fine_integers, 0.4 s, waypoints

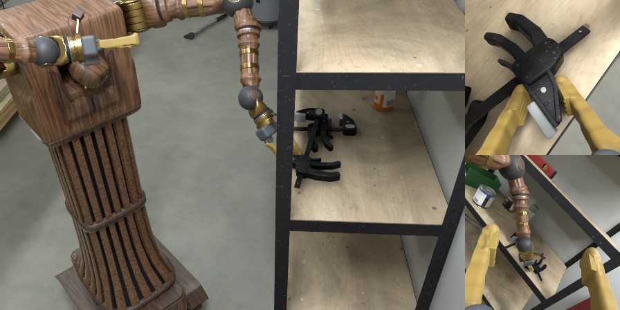R 315 74 1334, 31 95 -8, 87 -25 43, 100. L 612 365 976, 70 12 -70, 8 -99 -9, 32. Camera 1368 -436 1842, -62 48 -61, 64 77 -4
31526,7401,133439,-13090,-14887,-16863,10000,61178,36473,97584,-27957,-643,-11625,3160

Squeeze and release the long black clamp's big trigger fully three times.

31467,7379,133442,-13062,-14876,-16880,10000,60166,35585,101485,-27864,-574,-11592,0
